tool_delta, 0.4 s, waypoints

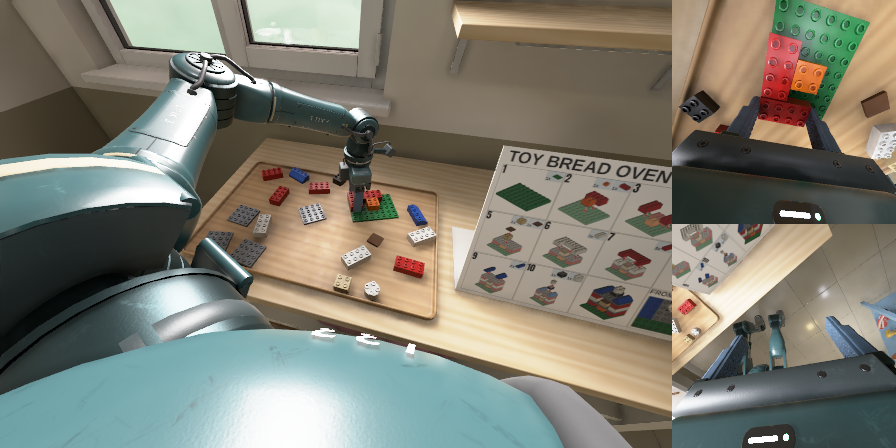R 438 166 33, 0 100 0, 77 0 -64, 110. L 53 461 515, 0 100 -1, 13 -1 -99, 62. Base. Head 40 48. Camera 495, 0 74 67, 100 0 0

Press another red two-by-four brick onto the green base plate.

R501500500 L500501519500500500490 B500500500
